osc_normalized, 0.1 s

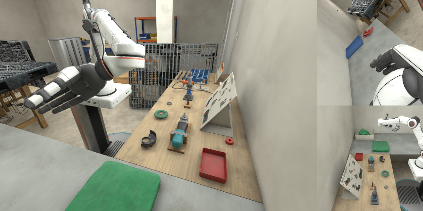R 324 -588 415, -36 -90 -26, -84 43 -33, 136, tips 21 -16 175, 30 148 177, 6 149 178, -18 150 173, -40 147 146. Base. Camera 756 -807 590, -28 82 -50, 95 31 -2

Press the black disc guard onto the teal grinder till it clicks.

[0.005, -0.003, -0.002, 0.000, 0.000, 0.000, -1.00, 0.000, 0.000, 0.000, 0.000, 0.000, 0.000, 0.000, 0.000, 0.000, 0.000, 0.000, 0.000, 0.000, 0.000, 0.000, 0.064, -0.055, 0.000]
